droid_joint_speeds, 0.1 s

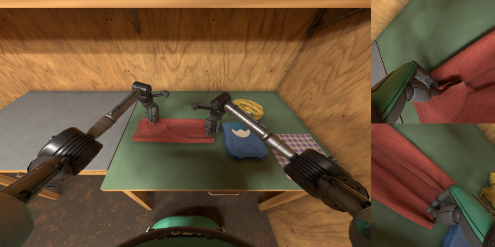R joints 49 25 -50 82 40 -88 40, 518 -122 833, -42 2 -91, 91 -3 -42, 0, tips 13 55 119, 21 49 124, 3 52 125, -13 54 122, -29 56 110. L joints 60 16 -45 51 39 -79 20, 610 173 836, -41 0 -91, -91 0 41, 0, tips 14 -44 124, 21 -54 126, 4 -52 125, -13 -49 122, -28 -51 109. Torso joints 295. Base. Head 0 43. Camera 115 0 1349, 68 0 -73, 0 -100 0

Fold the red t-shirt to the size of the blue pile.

[-0.02, 0.06, 0.00, 0.12, -0.08, 0.10, 0.01, 0.60, -0.002, -0.069, 0.000, 0.004, 0.047, -0.003, -0.004, 0.033, 0.001, 0.000, 0.056, -0.001, 0.005, 0.038, -0.005, -0.16, 0.12, 0.00, 0.31, -0.14, 0.24, 0.14, 0.83, -0.002, 0.084, 0.016, 0.001, -0.072, 0.008, -0.003, -0.045, 0.006, 0.000, -0.011, -0.002, 0.001, -0.030, -0.001, 0.000, 0.000, 0.000, 0.00, 0.00, 0.00]
